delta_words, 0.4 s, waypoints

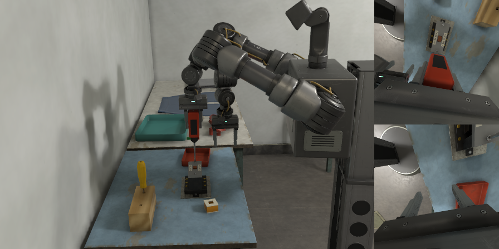R 136 614 1499, 0 100 0, -100 0 1, 74. L 3 498 1417, -1 100 0, -100 -1 1, 42. Base. Camera 749, -2 33 94, 100 5 0

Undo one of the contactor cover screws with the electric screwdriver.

R left 1 down 1 tipaway 0 L left 1 up 20 near 31 ccw 1 tipright 1 close 10 B500500500
